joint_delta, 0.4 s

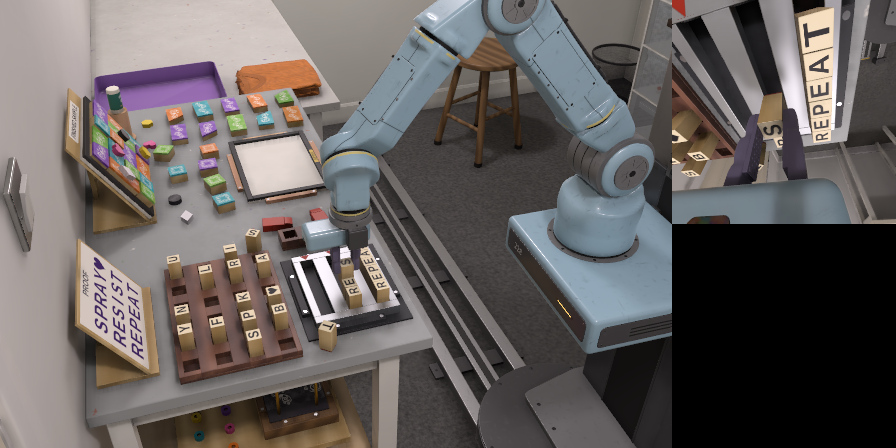R joints -4 33 1 108 -13 46 -98, 547 42 52, 0 0 -100, -100 -3 0, 20. Torso joints 504. Base. Camera 779 939 794, -18 -79 -58, -97 25 -3

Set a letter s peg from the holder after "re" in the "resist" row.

R503524507504509470506510 B500500500
